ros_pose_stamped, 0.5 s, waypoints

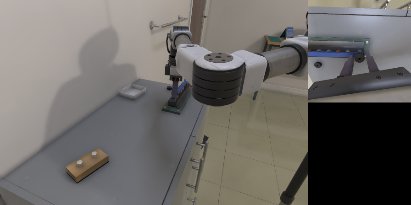R 652 32 78, 0 0 -100, -45 89 0, 34. Base. Camera 322 676 419, 49 -73 -48, -82 -57 3
pose: {position: {x: 0.6522, y: 0.0321, z: 0.0783}, orientation: {x: 0.230, y: -0.973, z: -0.001, w: 0.000}}
gripper: {position: 0.0341}
base: {forward: 0.0000, left: 0.0000, turn_left: 0.000}

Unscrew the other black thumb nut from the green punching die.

pose: {position: {x: 0.6522, y: 0.0320, z: 0.0783}, orientation: {x: -0.368, y: -0.930, z: 0.000, w: 0.002}}
base: {forward: -0.0001, left: -0.0001, turn_left: 0.000}
